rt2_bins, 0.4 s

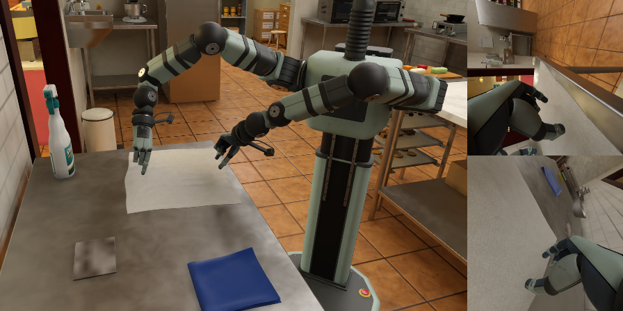R 492 -476 943, 12 -13 -98, 77 64 1, 30, tips 13 10 105, 13 69 105, 5 36 62, -9 34 56. L 349 -299 944, 33 -42 -84, 77 64 -1, 31, tips 12 -10 104, 12 -69 105, 5 -37 62, -8 -34 56. Camera 1257 193 1475, -80 -39 -44, -45 89 3

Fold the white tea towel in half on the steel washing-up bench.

0 128 127 120 128 128 128 146 128 125 128 128 129 128 128 129 128 128 128 128 130 128 120 128 128 128 145 128 130 128 127 126 128 128 128 128 128 128 128
